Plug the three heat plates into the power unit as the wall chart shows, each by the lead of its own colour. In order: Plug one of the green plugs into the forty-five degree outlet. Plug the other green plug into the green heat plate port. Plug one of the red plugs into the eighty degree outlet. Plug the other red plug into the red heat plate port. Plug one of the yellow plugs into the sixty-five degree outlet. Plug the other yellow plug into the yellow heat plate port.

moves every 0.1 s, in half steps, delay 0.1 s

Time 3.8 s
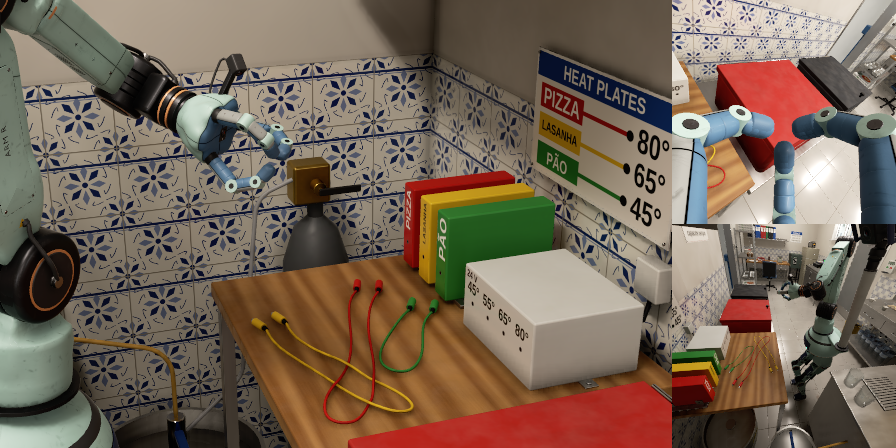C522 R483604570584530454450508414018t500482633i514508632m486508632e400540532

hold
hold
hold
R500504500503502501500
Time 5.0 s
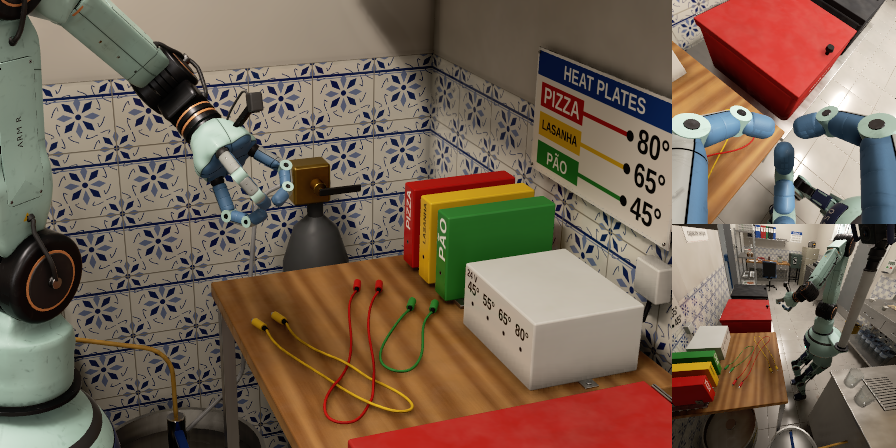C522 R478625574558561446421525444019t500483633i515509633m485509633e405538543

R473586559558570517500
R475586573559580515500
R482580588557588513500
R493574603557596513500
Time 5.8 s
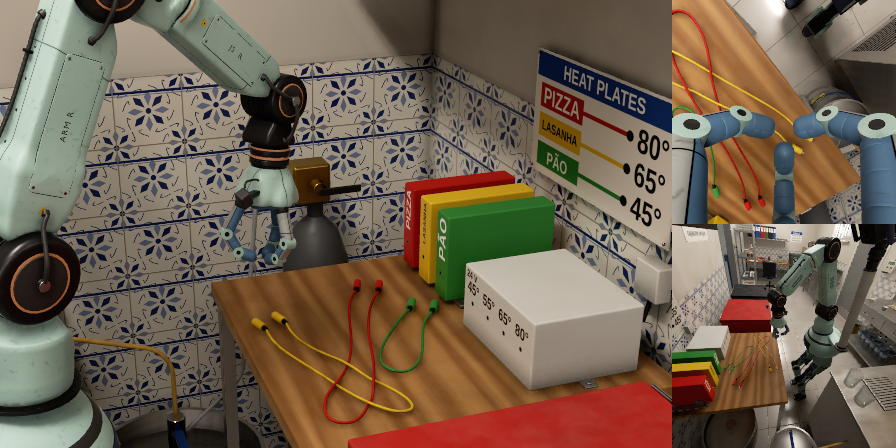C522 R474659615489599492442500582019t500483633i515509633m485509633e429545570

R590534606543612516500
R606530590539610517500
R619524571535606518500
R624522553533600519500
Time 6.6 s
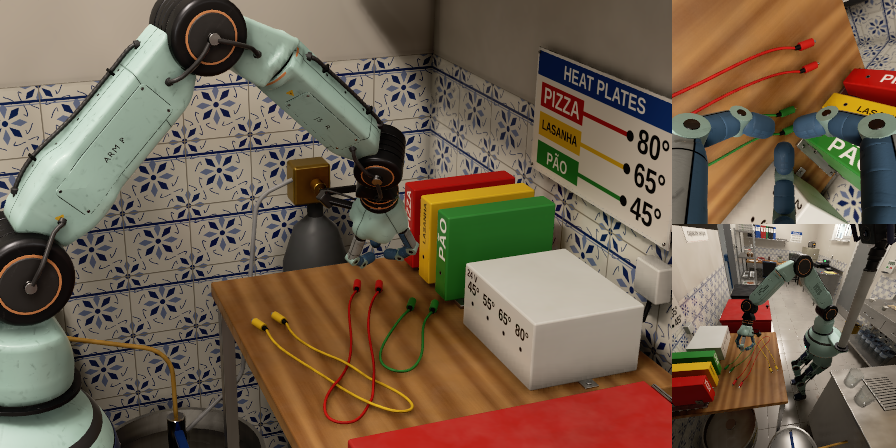C522 R521671646504584554579464549019t500483633i515509633m485509633e457563579

R573512493516550512500
R556510491513538506500
R536506493508524504500
R516502497504512501500
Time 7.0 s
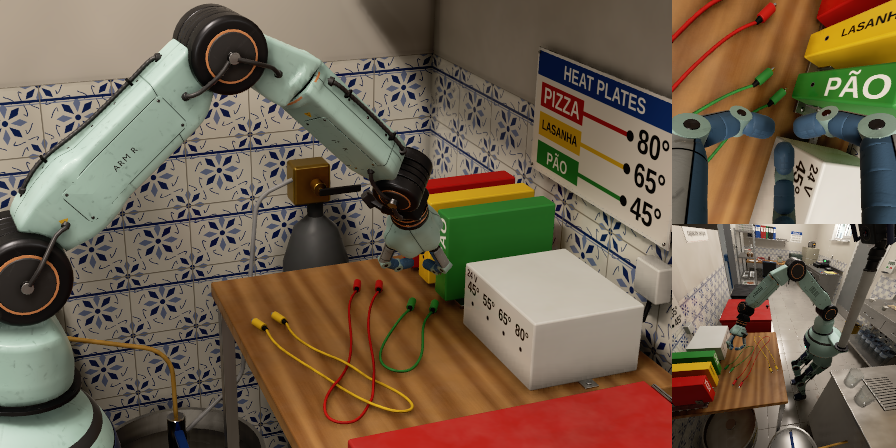C522 R536673645517578560594468515019t500483633i515509633m485509633e464569578

R504500499
R500500500500500500500
hold
hold
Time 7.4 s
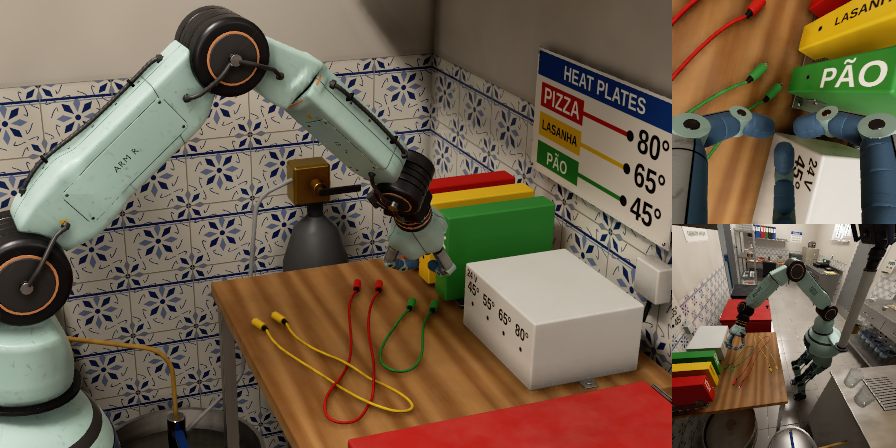C522 R538673644519578560594469511019t500483633i515509633m485509633e465569578

R500516506
R502534512500502500500
R503546516500504500500
R504552518500506500500
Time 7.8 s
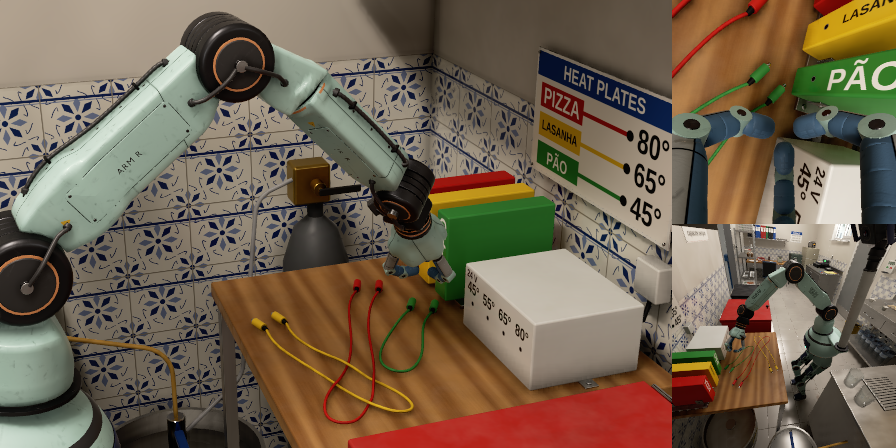C522 R538678646519578560594469510019t500483633i515509633m485509633e466572580

R503544516
R502532512
hold
R500504500
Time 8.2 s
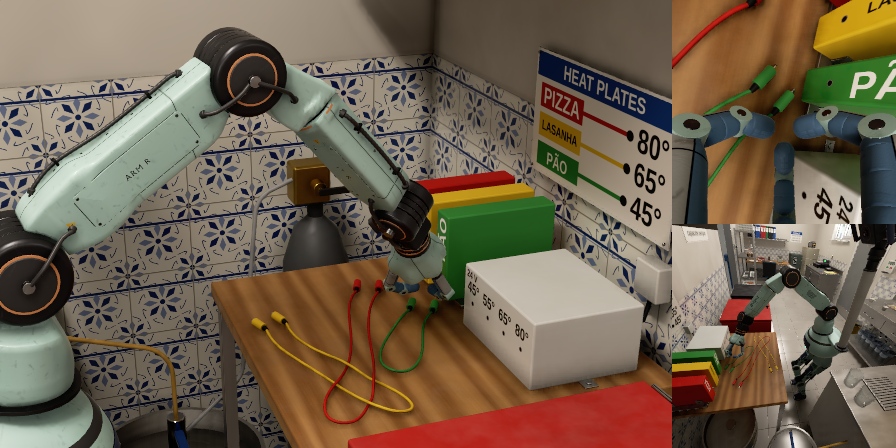C522 R538687649520578559595469508019t500483633i515509633m485509633e470577583

hold
R500500500
R501502502
R505512509
R511524515500498500500
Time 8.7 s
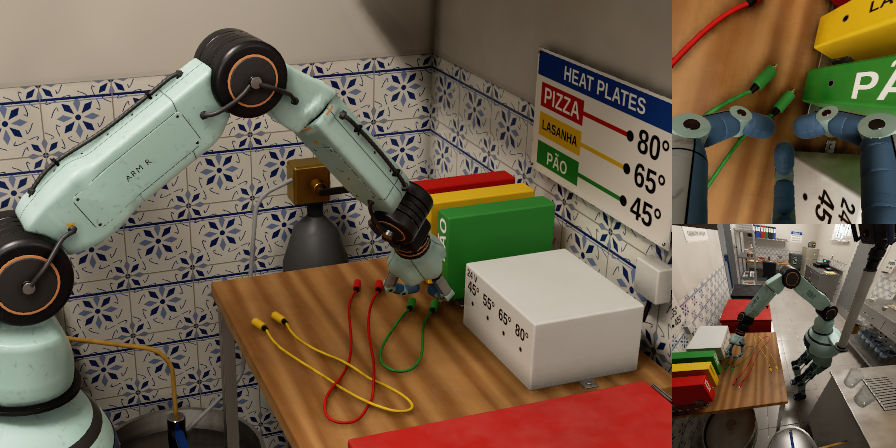C522 R538687649521578559595469508019t500483633i515509633m485509633e470578583

R518538524500496500500
R522544529502496499500
R517542526502496499500
R510534518
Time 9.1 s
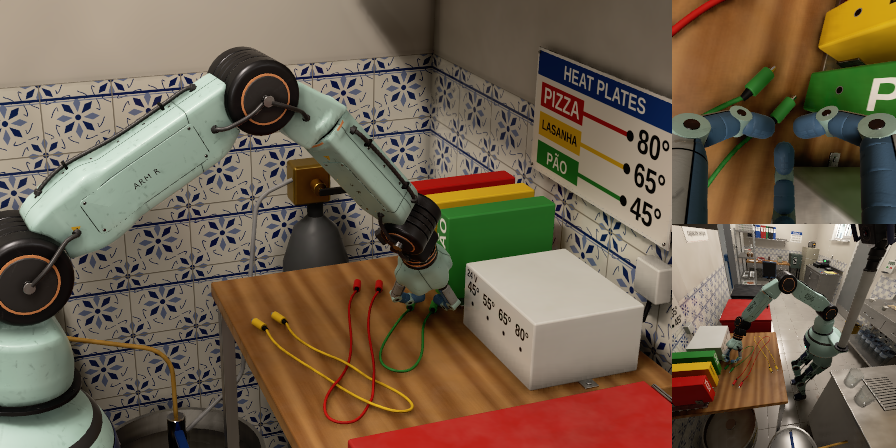C522 R542696655519578560594469511019t500483633i515509633m485509633e475588587

R505524509
R501518502
R500514500
R500510500
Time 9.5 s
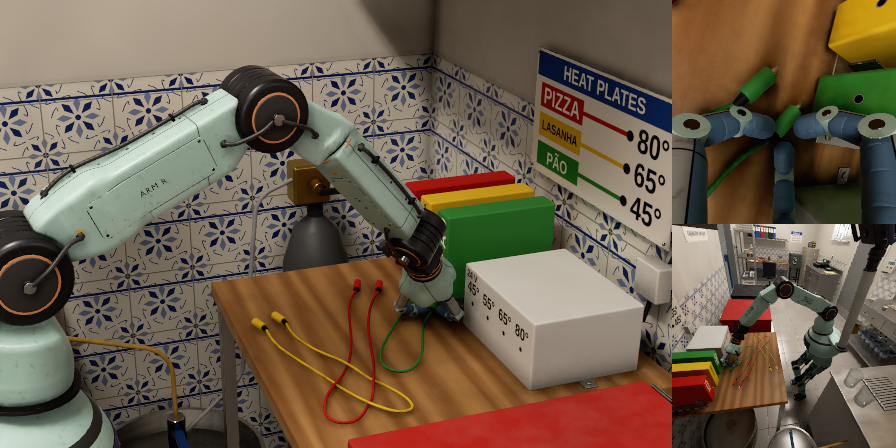C522 R543700656519577560594468511019t500483633i515509633m485509633e476592588

R500510500
Rm500499500
Rt500499501
hold
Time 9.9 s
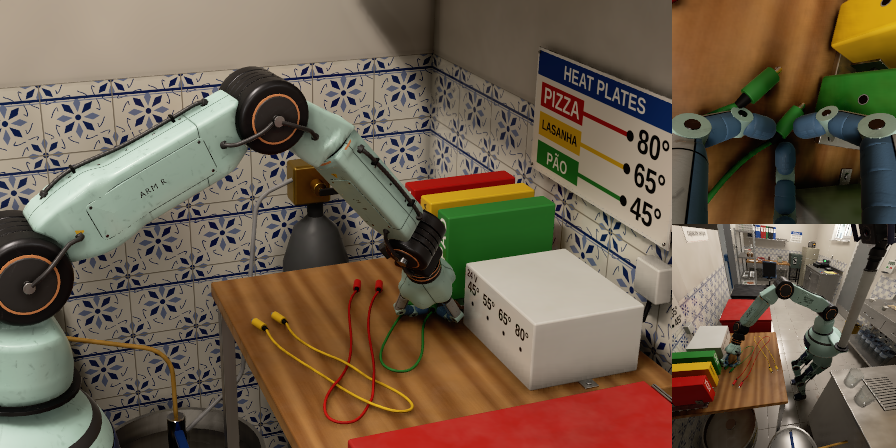C522 R543701656519578560594469511018t500484632i515509633m486510632e476592588

Rm499498500
Rt500498502
Rt500504501i496497500m503496500
R502508499
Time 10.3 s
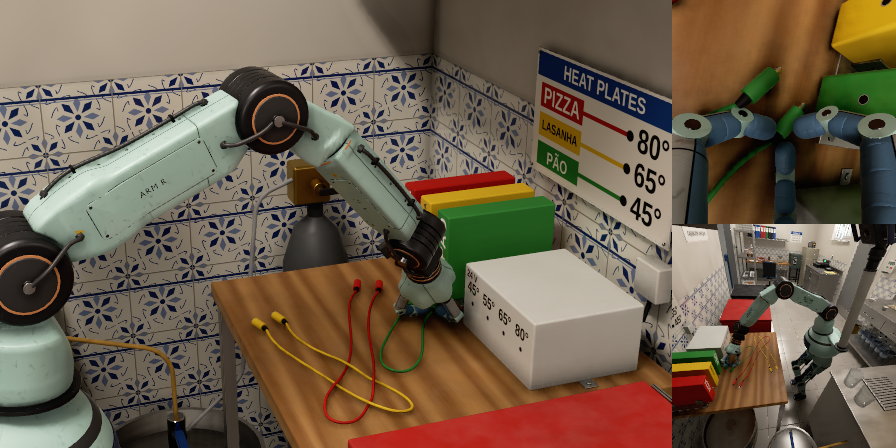C522 R543701656518578560594469511018t500484632i515509633m486510632e476592588

R502506499t500505500i496497500m503497500
Rt500504500i495498500m503497500
R501504502t500499500i499500500m504497500
R501502502t500503498i495497497m504497497
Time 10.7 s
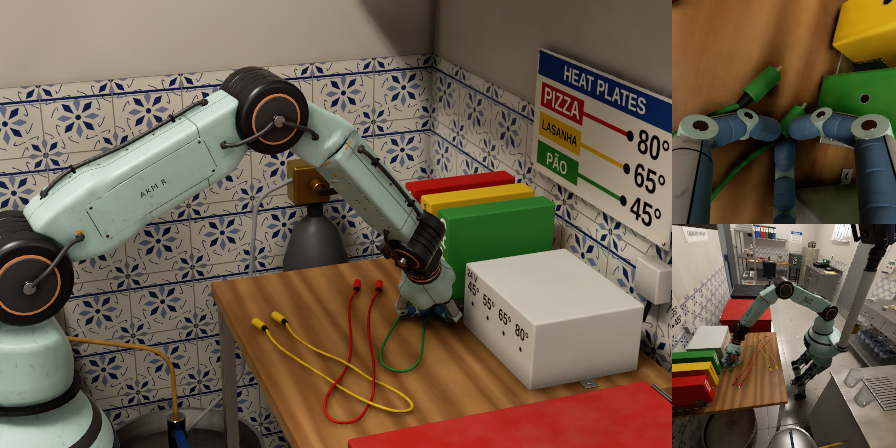C522 R543701656519578560594469511010t500488633i511506633m489507633e476592588

R501500502t500503497
R500496500
R497490499
R493482498t500504497m504497496
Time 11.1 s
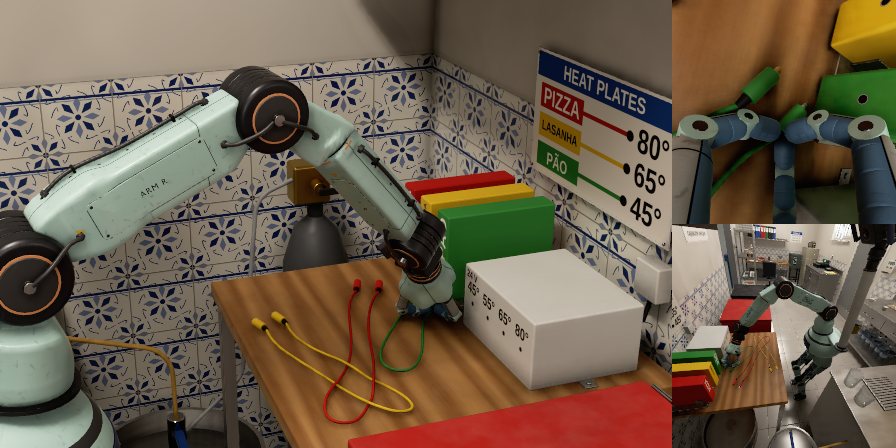C522 R543701656519577560594468511006t500488632i508505631m490506632e476591588

R491474497t500505497i496498498m505496496
R486462496t500505497i496498497m506495495
R484458495i497499498m505495496
R491470497i497499499m506495496
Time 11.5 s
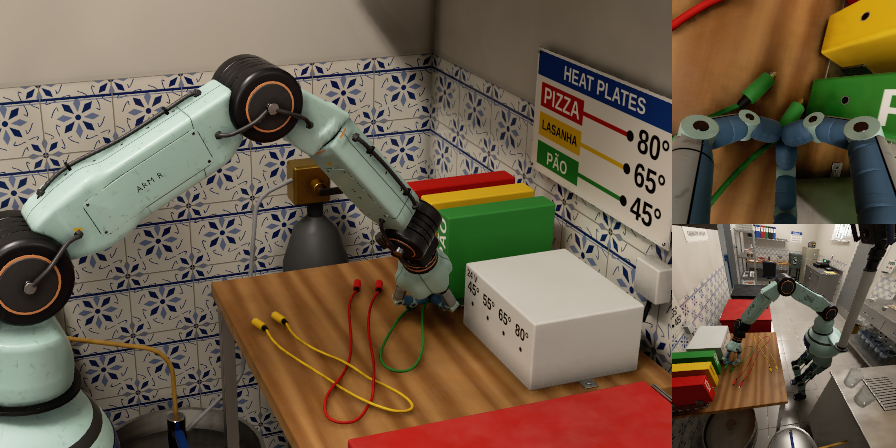C522 R541695656519577560594468511003t500489632i505503629m491507632e474586587

Rt500506497i496498498m507494495
R500502500t500507496i495497497m509493494
Rt500508496m509493493
Rt500508495i495497496
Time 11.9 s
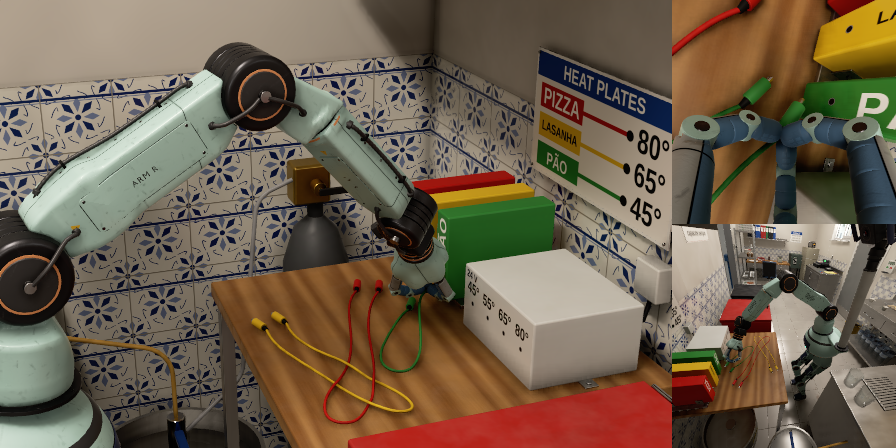C522 R540691655519577560594468511002t500490632i505503629m492507632e472583586

R499498498498500501500i494497496m509492492
R494494494496506501500
R488490489494514502500
R482486485492522502500
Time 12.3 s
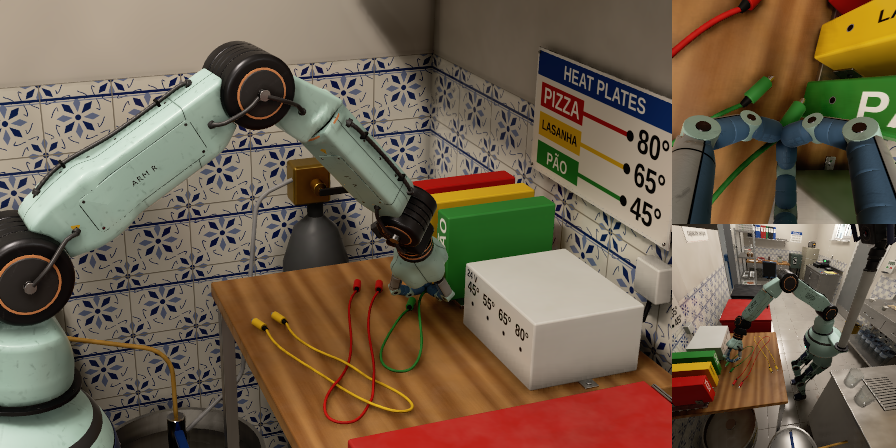C522 R539691654520578559595469510002t500490632i505503629m492507633e471582586

R480484483490528503500
R479482481492532502500
R479482479494534500500t500508494i494496495m510492491
R478482476494534500500t500508495i494496496m510492492
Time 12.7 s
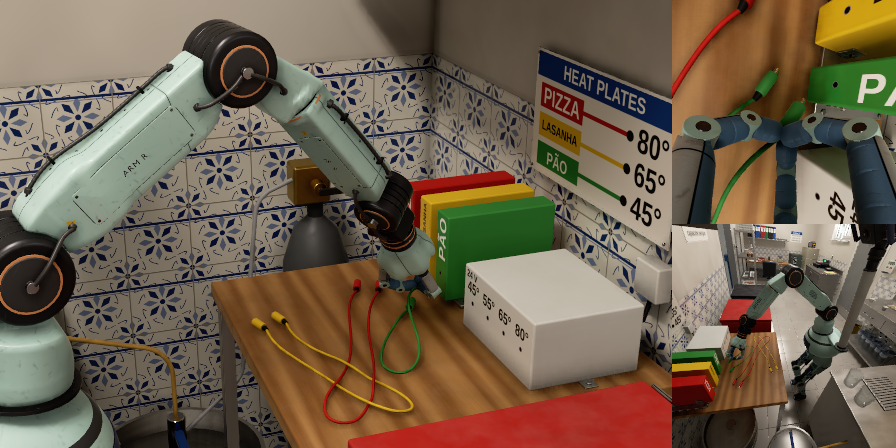C522 R536687650529582550595471493002t500490632i505503629m492507633e465574586

R479482473495534497500
R483484472498534494500
R486488469498534494500t500509494i493496495m511491491
R495494466500536494500m510492491
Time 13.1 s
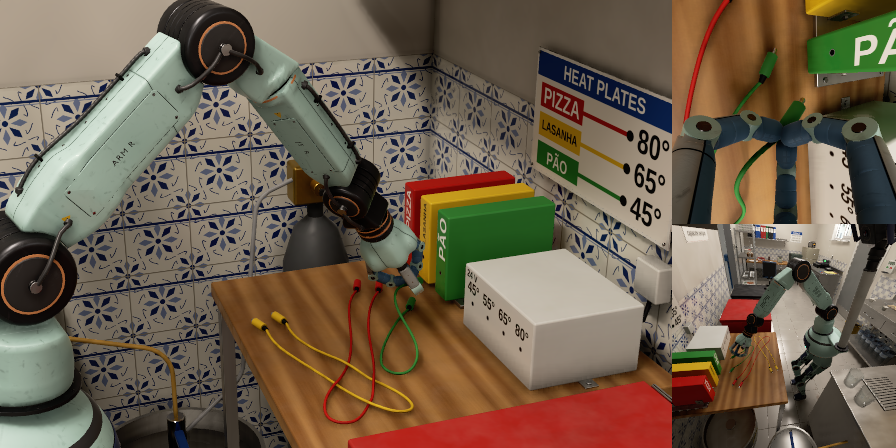C522 R532683645542582538590468469002t500490633i505503630m492507633e458567586

R502500466504534492500
R506506465506532492500
R510510465507532489500
R513516469507532489500
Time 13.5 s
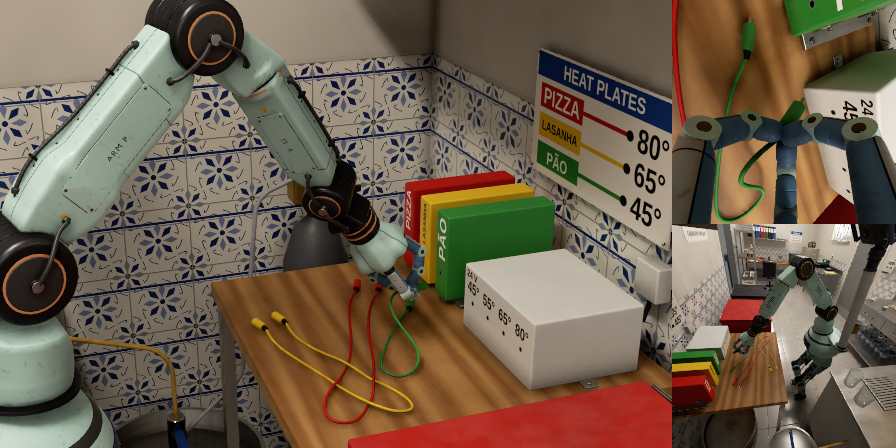C522 R532682637555579527577465447002t500490633i505503630m492507633e455565586

R515520474509532489500
R520518485511528488500
R524516497511522488500
R527514504508514491500
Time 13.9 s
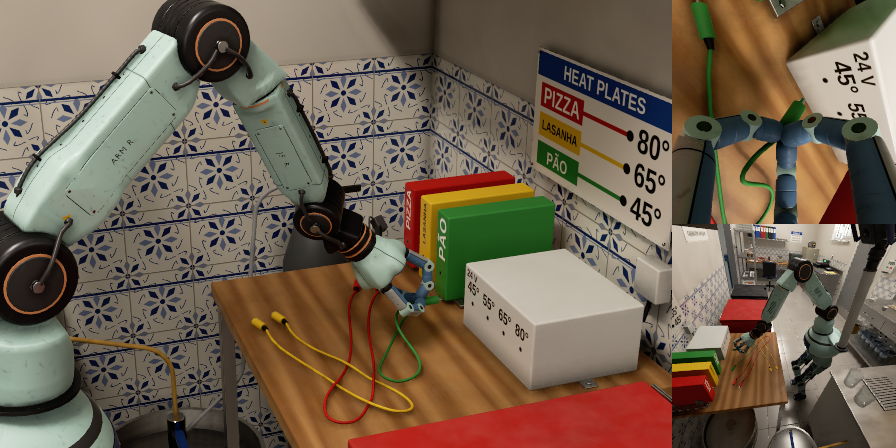C522 R536686631567572519560463429002t500490633i505503630m492507633e457568589

R525512507506508492500
R516506503503504495500
hold
hold
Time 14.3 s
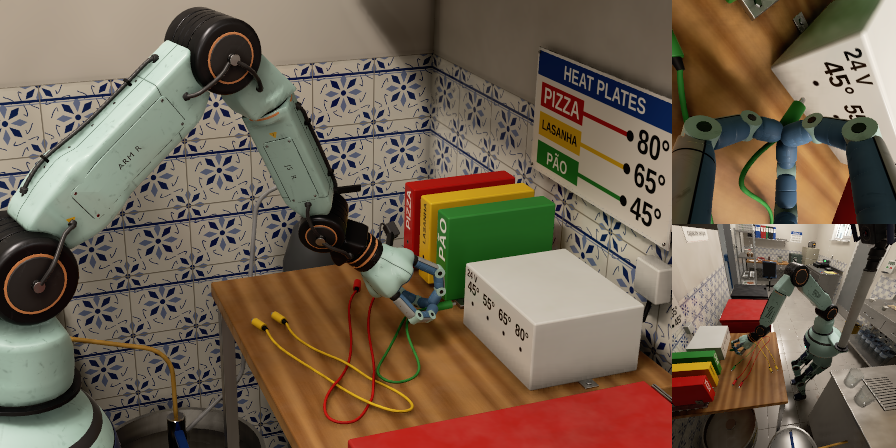C522 R541688632572567517552464423002t500490633i505503630m492507633e460572591

R500498500
R503498501t500510493i492495494m512491490
R512498505501502502500t500511492i491494492m513490488
R521498508i490494492
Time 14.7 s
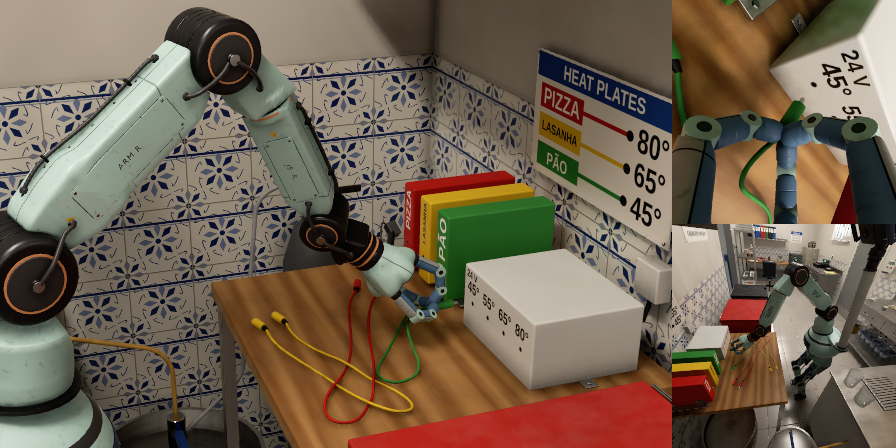C522 R542688632572568516552464423001t500491633i504503630m492507633e460572591

R524498509499502503500m514489488
R521500508499504503500
R516502503501502502500
R512506498
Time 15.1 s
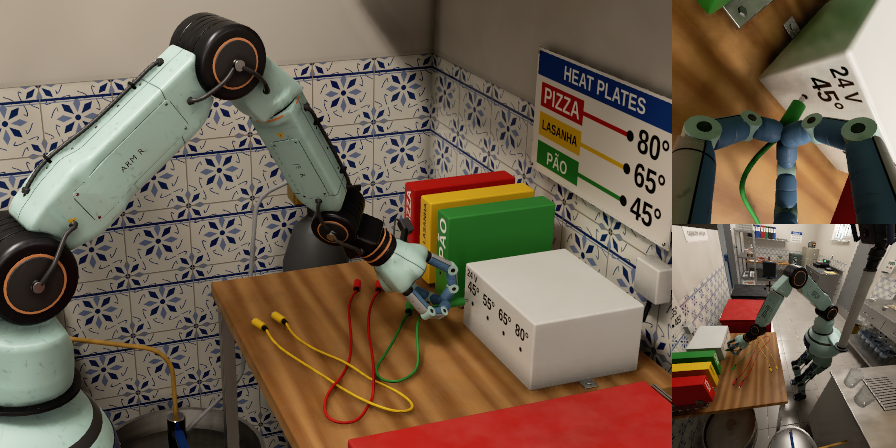C522 R547688634571569515551464421001t500491633i504503630m492507634e462574592

R510508497
R510508497
R508504499
R509500501t500512491i490494491m515489486
